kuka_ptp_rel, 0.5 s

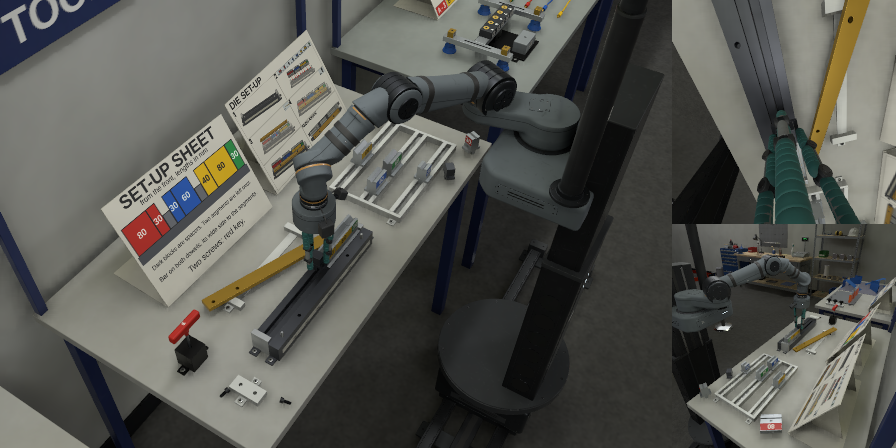R joints -16 -49 66 58 -17 66 -74, 421 484 948, -1 0 -100, 87 50 -1, 35. Torso joints 885. Base. Camera -219 1428 2295, 36 -58 -73, -85 -53 0

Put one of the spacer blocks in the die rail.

PTP_REL {A1 1.10, A2 -1.19, A3 0.97, A4 0.93, A5 0.78, A6 -2.33, A7 0.80}
GRIP(24.8)
